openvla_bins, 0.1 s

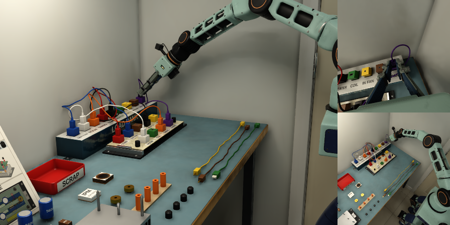R -100 -89 1701, -64 61 47, 41 -25 88, 16. Base. Camera 479, -1 -96 -27

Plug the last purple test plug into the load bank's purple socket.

128 128 128 128 128 128 48 128 128 128
